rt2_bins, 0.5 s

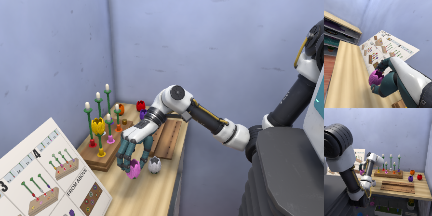R 468 -64 112, 9 42 -90, 54 74 40, 40, tips 15 19 124, 24 75 125, 6 75 125, -10 41 61, -21 40 55. Base. Camera 292 452 597, 16 -86 -48, -98 -20 3

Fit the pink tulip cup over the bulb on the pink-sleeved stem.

0 175 64 171 127 127 67 187 128 128 128 128 128 128 128 128 128 128 128 128 128 128 128 128 128 128
